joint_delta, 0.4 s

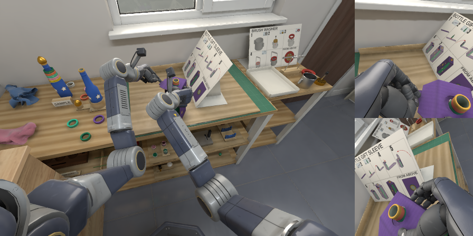R joints -40 46 -3 64 -50 -75 145, 654 78 959, 84 38 -38, 29 -92 -26, 57, tips 18 10 124, 21 82 126, 4 82 125, -12 81 121, -27 79 109. L joints -4 49 21 73 15 -76 21, 692 170 966, 23 -64 -73, -94 -34 0, 0, tips 21 -44 80, 17 -48 124, 6 -44 74, -10 -40 66, -22 -39 60. Torso joints 535. Base. Head 7 49. Camera 111 11 1393, 65 8 -76, 13 -99 0

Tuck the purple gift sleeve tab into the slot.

R500500500499500500499498t497502501i500500500m500499500r500501500l500500500 L477466491503484534509501t500500500i500502500m500500500r500500500l500500500
